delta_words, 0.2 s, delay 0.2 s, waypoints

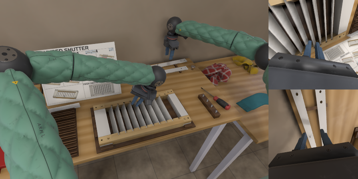R 233 628 967, -1 100 -1, 32 0 -95, 47. L 9 648 566, -40 91 8, -89 -40 19, 14. Base. Camera 736, 0 70 72, 100 -1 0

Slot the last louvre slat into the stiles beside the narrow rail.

R left 1 L left 99 up 3 away 4 tipnear 2 cw 14 tipright 6 B500501500
